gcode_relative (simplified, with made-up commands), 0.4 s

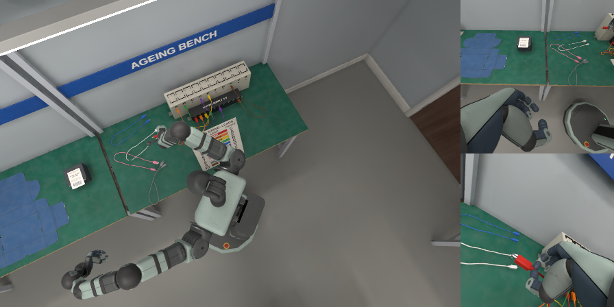R 554 -248 1000, 19 12 -97, 56 -83 1, 0, tips 14 31 90, 16 43 92, 5 38 53, -8 36 47. L 445 428 1145, -58 -42 -70, -81 18 56, 9, tips 14 -24 90, 14 -55 92, 5 -36 62, -9 -34 55. Base. Camera -32 140 2523, 10 -28 -95, -92 -39 2

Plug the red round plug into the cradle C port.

T1 G91 G1 X-5.4 Y-59.0 Z29.6 A0.0 B0.9 C-28.4 S0.0
T1 M100 (thumb) -0.3 -0.8 0.9
T1 M100 (index) -0.1 1.0 0.9
T1 M100 (ring) 0.0 -0.1 -1.0
T2 G91 G1 X0.0 Y0.0 Z0.0 A0.0 B0.0 C0.0 S9.3
